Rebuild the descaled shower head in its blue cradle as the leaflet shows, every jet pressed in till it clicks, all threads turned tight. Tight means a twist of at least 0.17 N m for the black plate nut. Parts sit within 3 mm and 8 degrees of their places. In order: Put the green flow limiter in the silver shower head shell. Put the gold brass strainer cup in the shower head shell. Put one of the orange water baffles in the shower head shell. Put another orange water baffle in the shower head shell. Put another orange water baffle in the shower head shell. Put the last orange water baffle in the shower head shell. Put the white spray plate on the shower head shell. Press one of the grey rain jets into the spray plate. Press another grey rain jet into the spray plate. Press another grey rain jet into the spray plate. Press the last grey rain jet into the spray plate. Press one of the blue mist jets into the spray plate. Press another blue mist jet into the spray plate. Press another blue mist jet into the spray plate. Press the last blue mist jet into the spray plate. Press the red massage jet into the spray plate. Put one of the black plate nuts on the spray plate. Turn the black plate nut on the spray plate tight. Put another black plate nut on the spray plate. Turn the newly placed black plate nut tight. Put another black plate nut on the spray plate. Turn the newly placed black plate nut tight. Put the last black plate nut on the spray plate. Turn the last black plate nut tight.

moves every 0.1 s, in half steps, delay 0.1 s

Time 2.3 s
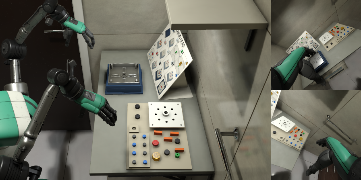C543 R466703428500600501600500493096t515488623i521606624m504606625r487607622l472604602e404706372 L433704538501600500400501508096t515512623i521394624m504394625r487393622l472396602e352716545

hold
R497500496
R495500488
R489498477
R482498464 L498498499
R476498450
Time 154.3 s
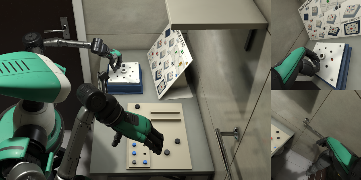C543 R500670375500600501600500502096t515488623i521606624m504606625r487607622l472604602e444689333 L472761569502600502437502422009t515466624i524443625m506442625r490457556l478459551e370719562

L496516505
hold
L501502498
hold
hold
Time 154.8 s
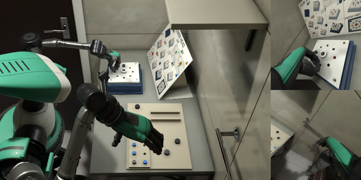C543 R500670375500600501600500502096t515488623i521606624m504606625r487607622l472604602e444689333 L471764570502600502438503422009t515466624i524443625m506442625r490457556l478459551e370719562

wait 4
L502504501t501485495i498508497m499507497
L502506501t501484494
L500508503t501483494i498509497m499508496
L499508502
L498506499m500509496
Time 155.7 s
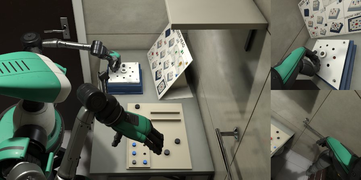C543 R500670375500600501600500502096t515488623i521606624m504606625r487607622l472604602e444689333 L471766571502600502438503422008t514466624i524443625m505442625r490457556l478459551e370719562

L498504499
hold
L500502500
hold
hold
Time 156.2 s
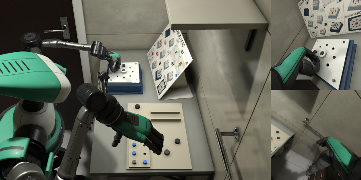C543 R500670375500600501600500502096t515488623i521606624m504606625r487607622l472604602e444689333 L471766571502600502438503422008t514465624i524443625m506442625r490457556l478459551e370719562

L498506499t502480493i497511496m500510495
L497510500t504470486i496516493m499515492
L497514500t504468485i496517493m499517492
L497520500i496517492m499517491
L496526502i496518492
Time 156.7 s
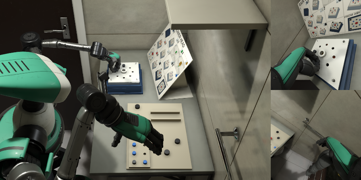C543 R500670375500600501600500501096t515488623i521606624m504606625r487607622l472604602e444689333 L471767571503600503438504422006t514464623i524443625m504443625r490457556l478459551e369718561

L495530503499498502500
L495532506t505470485i495517492m503511494
L495534509
Lt505474488i494517493m501503499
L499530510
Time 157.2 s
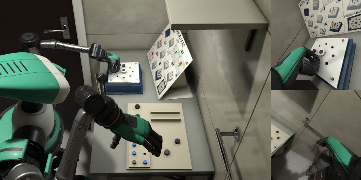C543 R499670374500600501600500501096t515488623i521606624m504606625r487607622l472604602e444689333 L471768570505600504438506422000t517460622i525438626m505454620r490457556l478459551e368718561

L501524508
L502518507t502477489i496520493m501501499e509508505
Lt502479491i496519494m501500500
Lt501480492i496518494
L500518506t500482493i495516495m500499501
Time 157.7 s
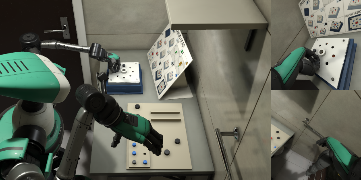C543 R500670374500600501600500502096t515488623i521606624m504606625r487607622l472604602e444689333 L471768570504600503438505421000t517460622i526439626m505454620r490457556l478459551e369719561

L500518506t500486494i496515495m500497501
Lt499490496i496512496m501495502
L502514504t499493498i496511497m501494503
L500508503t499494498i496510497m501493503
L502504501t499495499
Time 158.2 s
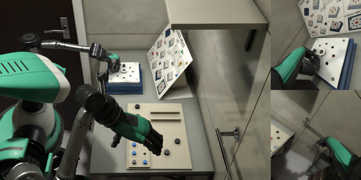C543 R500670375500600501600500501096t515488623i521606624m504606625r487607622l472604602e444689333 L471768570503600503438504421000t517461623i526438627m505454620r490457556l478459551e369719561

L502500501t499497499i497510497m501493503
hold
L502498501t499498499
Li496510497
Lt499499499
L500500500t499499500
